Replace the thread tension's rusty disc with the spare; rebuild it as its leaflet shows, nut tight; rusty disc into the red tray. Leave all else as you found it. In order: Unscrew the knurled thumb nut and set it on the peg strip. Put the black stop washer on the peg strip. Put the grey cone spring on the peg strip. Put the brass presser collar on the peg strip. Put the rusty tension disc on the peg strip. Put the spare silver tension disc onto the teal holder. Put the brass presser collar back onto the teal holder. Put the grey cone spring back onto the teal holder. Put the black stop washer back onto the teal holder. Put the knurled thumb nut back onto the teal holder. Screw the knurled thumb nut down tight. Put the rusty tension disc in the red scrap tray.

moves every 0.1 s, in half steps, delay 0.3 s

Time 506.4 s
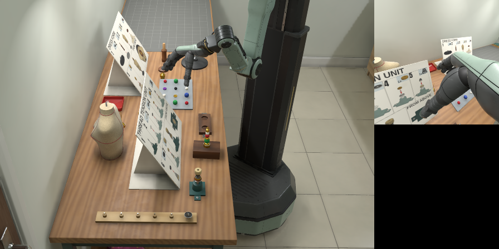C538 R492723625460588475435492576115t519487648i527625649m505626650r484626645e573737669

hold
B500500502
B500500509
B500500518
B500500527
R501500498 B500500535
B500500543
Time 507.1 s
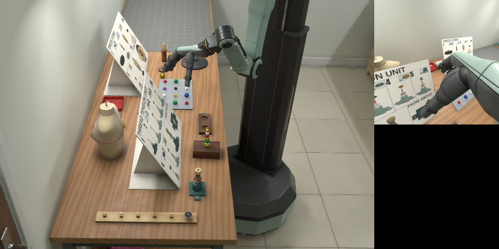C538 R493723623460588474434492575115t519487648i527625649m505626650r484626645e574737669

R501500498 B500500549
B500500554
B500500558
B500500562
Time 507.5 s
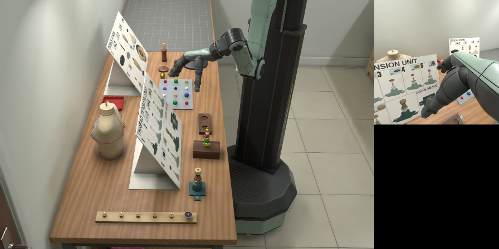C538 R503723612463588469426492566115t519487648i527625649m505626650r484626645e577737667

B500500564
B500500565
B500500564
B500500562
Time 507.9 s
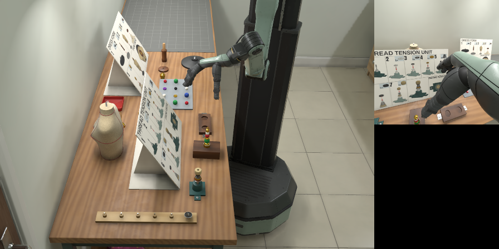C538 R520723596470588463415492552115t519487648i527625649m505626650r484626645e582737664

B500500558
B500500554
B500500549
B500500543
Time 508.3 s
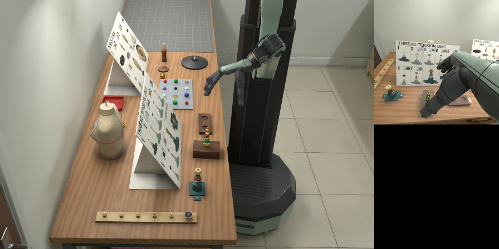C538 R541723584477588458406492534115t519487648i527625649m505626650r484626645e589737662

B500500535
B500500527
B500500518
R499500502 B500500510
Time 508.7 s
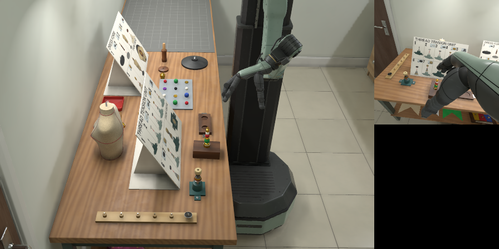C538 R558723577484588455402492520115t519487648i527625649m505626650r484626645e594737662

R497500500 B502500503
B509500500
B519500499
B529500499
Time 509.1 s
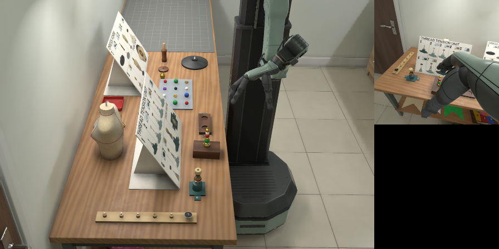C538 R564723576486588455402492516115t519487648i527625649m505626650r484626645e597737662

B538500499
R501502496 B545500500
B551500500
B555500500
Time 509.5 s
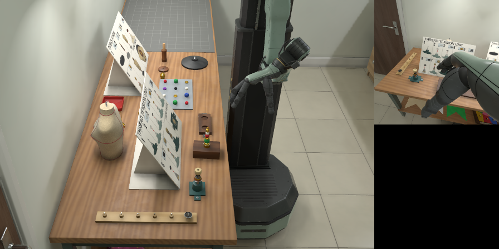C538 R564722566486588454402492516115t519487648i527625649m505626650r484626645e597737655

B558500500
B559500500
B558500500
B554500501
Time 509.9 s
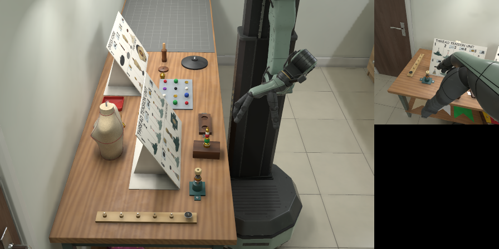C538 R564723543486588454402492516115t519487648i527625649m505626650r484626645e597737633

B549500501
B543500500
B536500500
B527500500
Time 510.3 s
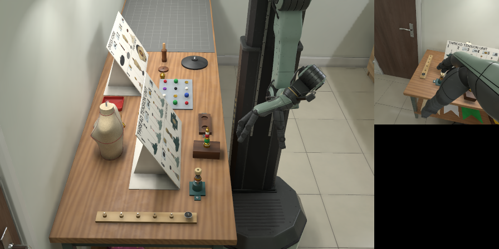C538 R565723517486588455402492515115t519487648i527625649m505626650r484626645e598737607

B517500500
B508500500
hold
hold
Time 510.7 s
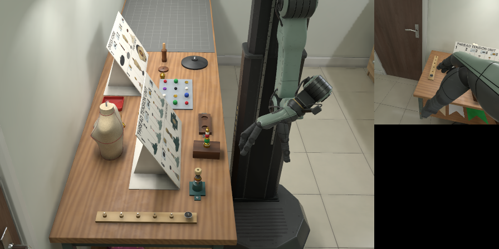C538 R566723503486588455402492516115t519487648i527625649m505626650r484626645e599737591

hold
hold
hold
R500508500e500508500
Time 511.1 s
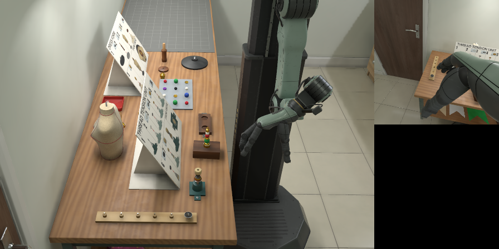C538 R566722503486588454402492516115t519487648i527625649m505626650r484626645e599737589

R499524502e500524500
R500540500e500538503
R501548498e499542504
R500548500e500542507
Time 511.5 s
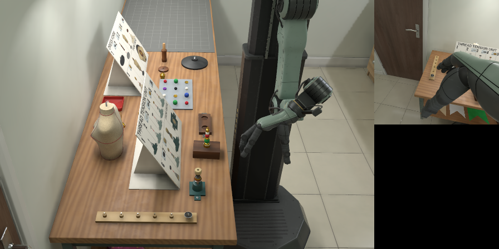C538 R566724502486588455402492515115t519487648i527625649m505626650r484626645e599737589

R500540500e499540502
R500526500e501538491
R500512500e501522488
R500502500
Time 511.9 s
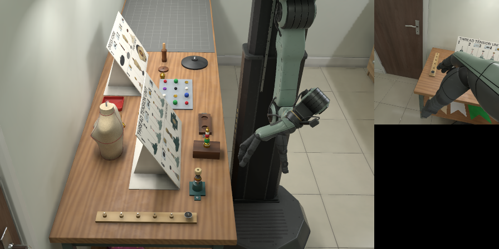C538 R566735502486588455402492515115t519487648i527625649m505626650r484626645e598746590

hold
hold
hold
hold
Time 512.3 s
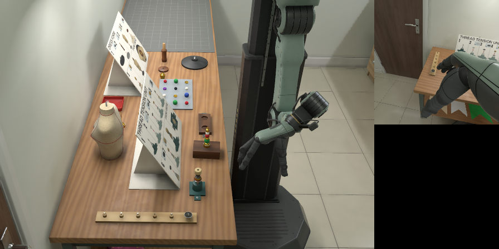C538 R566737502486588454402492516115t519487648i527625649m505626650r484626645e599751589

Ri498500500m500490500r500497500
Ri496500500m500464493r500471500
Ri494500499m501438469r501436480
Ri494500499m502444451r502433450
Rm504469452r503459443
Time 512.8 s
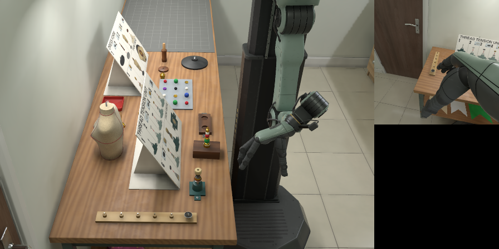C538 R566737502486588455402492515115t519487648i527625649m505623650r484625645e599751589

Rr502487463
hold
Rm500500497r500500493
Rm500500498r500501494
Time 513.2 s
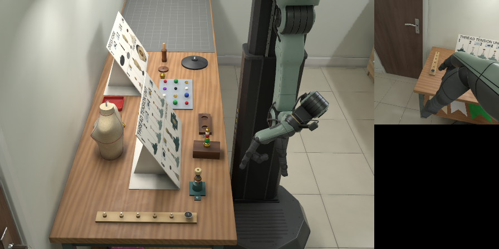C538 R566737502486588455402492516083t519487647i520625648m507554601r486550598e599751589

R493498500t500502501i500491502r500501496
R476494495498496499500t500506501i500487502
R453490493497492498500t500509501i500486501
R432486495494488498500t500511501i500489500
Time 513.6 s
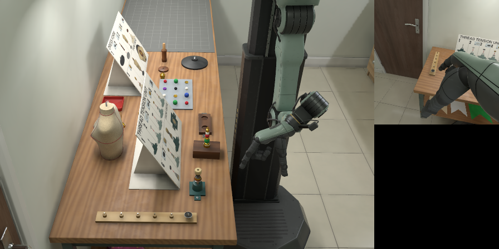C538 R566737502486588455402492515082t520487647i519625648m508553590r487548581e599751589

R420484499494486498500t500509500i500490500
R421486507494486498500t500506499i500490500
R423488514494486498500t500504499i500490500
R427492519493486500500t500507500i500490500
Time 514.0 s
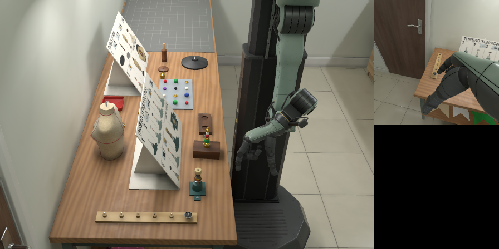C538 R556735501490587452401494510065t520496650i519608650m508553590r487548580e596751589

R430494526493488500500t500509500i500490500
R432496533496488499500t500510500i501489500
R436498538496488499500t500510500i500495500
R440502543494488498500t500510500i500495500
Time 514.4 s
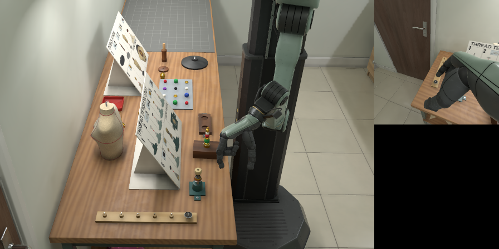C538 R540733503498585448400497498050t520505649i519595650m508553590r487548580e592751591

R443506545494490498500t500511500
R447508550496490499500t500511500
R451510554496488499500t500506499i501492499r500500499
R455514556494488498500t500500499i500499500r500499500
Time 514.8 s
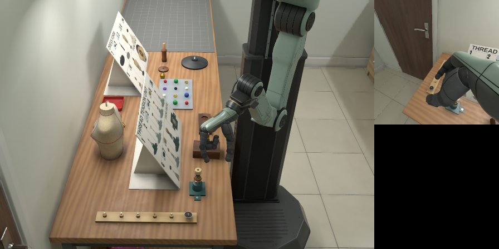C538 R526732511505583445401498488032t520518649i520586650m508552589r487548580e589752594

R460518560494488498500t500501500r500500501
R466522564496486499500r500500501
R471528571496486499500t500503500
R478534575495486496500i500501500
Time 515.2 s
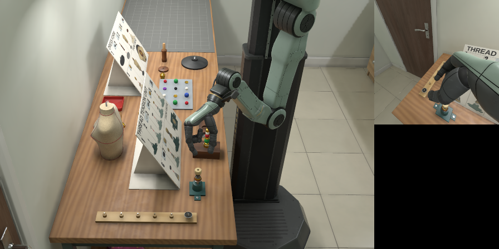C538 R515735523512581442402499479020t520527648i520580650m508552589r487548579e588752598

R486532571495488496500
R493526554497490498500
R498518533
R499508514500498500500
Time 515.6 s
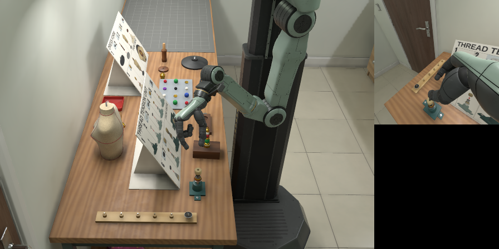C538 R509741538520578440405500468020t520528649i520583650m508553589r487548580e590752602

hold
hold
R504506488513508499500i500499500
R509512477523516502500t500502500i500497500r500500499
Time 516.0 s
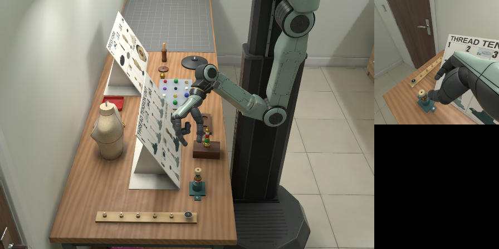C538 R508745547524576440407500463020t520529648i520583650m508553589r487548580e592752603

R511514474528518505500t500506499i500493499m500500497r500500497
R511514474529520504500t500501500i499500500m500500501r500500499
R510516473528520503500m500500501r500500501
R509516474526520504500t500497501
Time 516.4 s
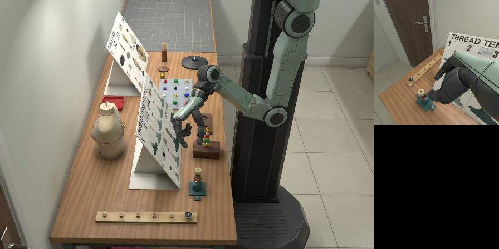C538 R508746545520581445405502469019t520529648i520582650m508553589r487548580e593752603

R509516474526520504500
R510516473528518503500i500501500
R510516473528518503500
R509516474528520503500
